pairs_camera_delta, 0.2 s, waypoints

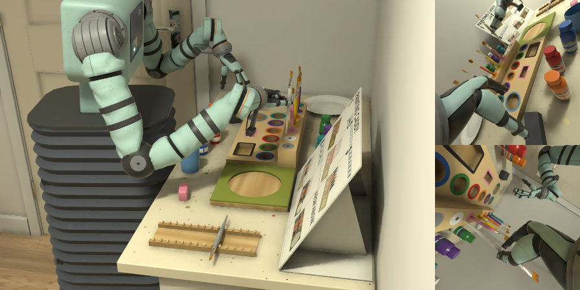R 189 -121 1580, 93 10 35, -27 -44 86, 0, tips 13 29 105, 14 48 105, 6 37 56. L 51 -180 1871, 3 90 44, -74 -27 62, 80, tips 12 7 104, 18 -85 105, 3 -85 105. Base. Camera 780, -3 -90 -44

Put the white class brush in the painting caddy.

R: position x=+9 y=+4 z=+16 rotation rx=-1.6 ry=-1.0 rz=-1.7 grip=-1 thumb thumb_x=+0 thumb_y=+6 thumb_z=-1 index index_x=+1 index_y=-5 index_z=-2 middle middle_x=+0 middle_y=+0 middle_z=+1 | L: position x=+0 y=+0 z=+0 grip=-1 thumb thumb_x=+0 thumb_y=+0 thumb_z=+0 index index_x=+0 index_y=+0 index_z=+0 middle middle_x=+0 middle_y=+0 middle_z=+0 | base forward=+0 left=+0 turn_left=+0.0
